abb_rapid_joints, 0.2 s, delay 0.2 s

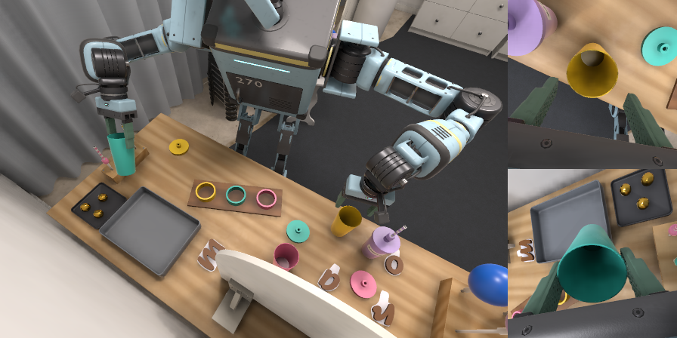R joints 63 67 -18 132 -110 89 -115, 467 -326 225, 54 15 -83, -20 -93 -30, 66. L joints 124 71 -97 116 93 -90 45, 433 361 153, -1 0 -100, 0 -100 0, 79. Torso joints 416. Base. Camera 814 147 814, -53 -12 -84, -28 96 4
T_ROB_R: MoveAbsJ [62.5,67.4,-18.2,132.3,-110.2,89.0,-115.2], vmax, fine, tool0;
T_ROB_R: g_MoveTo 65.6;
T_ROB_L: MoveAbsJ [123.8,71.0,-97.2,116.3,92.7,-89.6,45.2], vmax, fine, tool0;
T_ROB_L: g_MoveTo 79.0;
Set_torso [416.0];
Set_base [0.0,0.0,0.0];

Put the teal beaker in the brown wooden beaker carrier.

T_ROB_R: MoveAbsJ [68.9,52.3,-28.6,130.8,-111.1,95.0,-106.1], vmax, fine, tool0;
T_ROB_R: g_MoveTo 61.9;
Set_base [0.0,0.2,0.0];
